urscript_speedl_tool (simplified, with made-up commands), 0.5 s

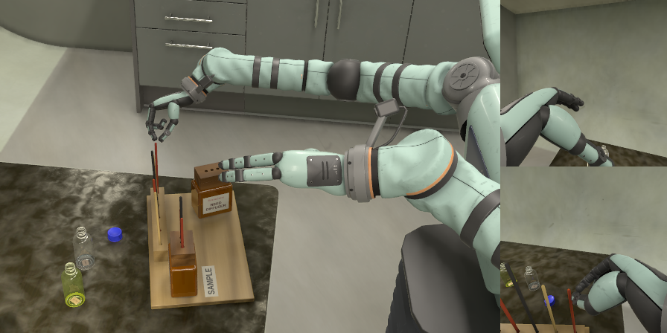R -169 906 1321, -15 72 -68, -98 -2 21, 0, tips 13 32 102, 14 46 103, 5 37 61. L 30 533 716, -59 54 60, 80 33 50, 81, tips 13 10 103, 18 -89 104, 3 -89 105. Camera 1843, 2 60 80, 100 -3 0

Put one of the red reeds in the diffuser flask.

right: speedl(in_tool([0.001, 0.003, 0.035, 0.00, 0.00, 0.00]), a=5)
right: rq_move(228)
right: set_thumb([-0.002, -0.014, 0.005])
right: set_index([-0.003, 0.016, 0.004])
right: set_middle([0.000, 0.001, 0.002])
left: speedl(in_tool([0.000, 0.000, 0.000, 0.00, 0.00, 0.00]), a=5)
left: rq_move(0)
left: set_thumb([0.000, 0.000, 0.000])
left: set_index([0.000, 0.000, 0.000])
left: set_middle([0.000, 0.000, 0.000])
